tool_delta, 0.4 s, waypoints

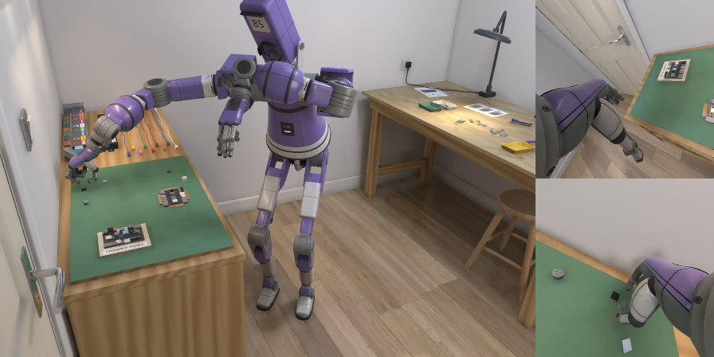R -651 736 1402, 0 100 0, -98 0 -20, 12, tips 18 28 106, 17 66 108, 7 43 74, -10 40 66. L -115 516 1228, 0 100 0, 31 0 95, 96, tips 15 12 123, 21 -106 124, 4 -106 125, -13 -107 122. Base. Camera 766, 0 46 89, 100 0 0

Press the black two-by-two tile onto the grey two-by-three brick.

R509504516500500499501t500500500i500500500m500500499r500500500 L500500500 B500500500
